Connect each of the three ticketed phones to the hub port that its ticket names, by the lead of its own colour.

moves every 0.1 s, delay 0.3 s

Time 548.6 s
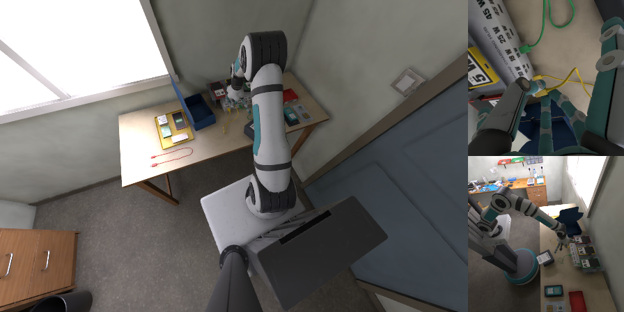C562 R500679439491598517421503438012t500485647i609465632m507511646r491511647l390464631e518556348

R500499499500501500500
hold
hold
R504500516500505500500
R508501530500509500500
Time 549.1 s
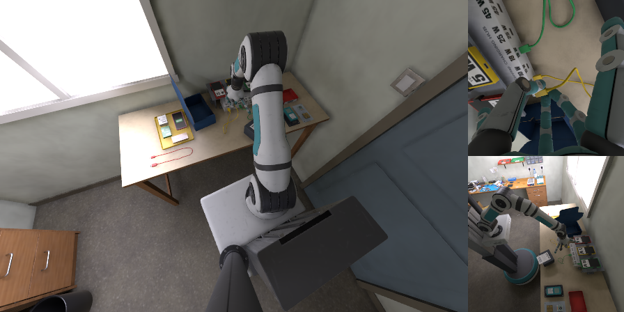C562 R499680439491598517421503439012t500485647i609465632m507511646r491511647l390464631e517556348

R507502523500507500500
R503500507500503500500
hold
hold
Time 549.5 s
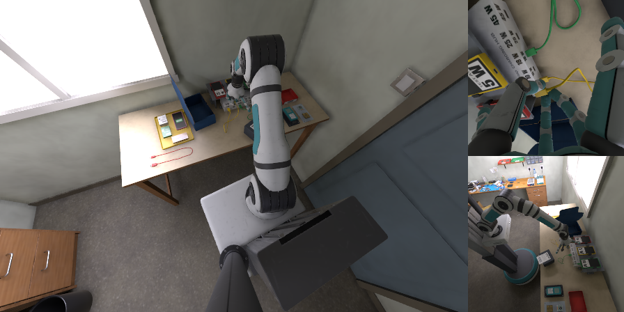C562 R501680446492598517417503444012t500485647i609465632m507511646r491511647l390464631e518560352

hold
hold
R506502509500500498500
R512505518499501497500
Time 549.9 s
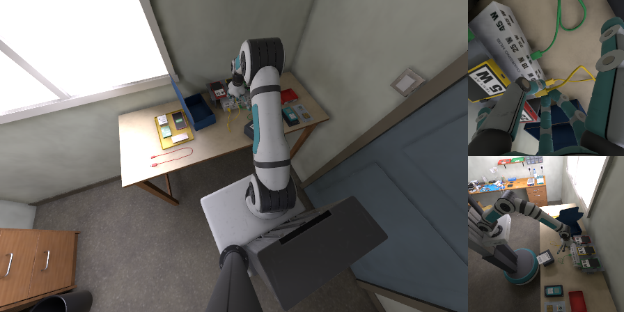C562 R502680447493598517416503447012t500485647i609465632m507511646r491511647l390464631e518561353

R514507521498501496500
R514507521498501496500
R511505519499501496500
R507504516
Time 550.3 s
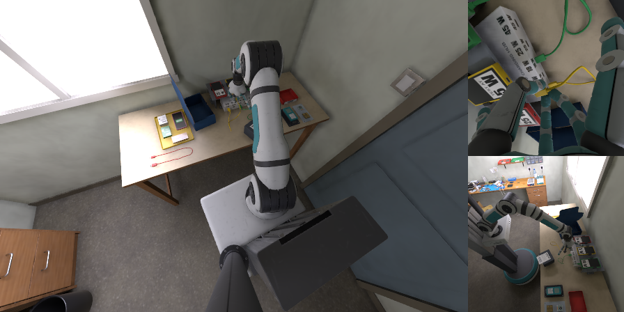C562 R504681451495599516415505447012t500485647i609465632m507511646r491511647l390464631e518565356

R502503513
R499502509
R498500505
hold
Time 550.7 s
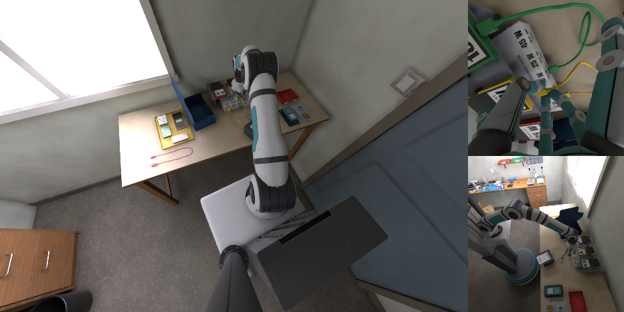C562 R509684460500599514415508448012t500485647i609465632m507511646r491511647l390464631e519576362

hold
hold
hold
R500498500501501499500
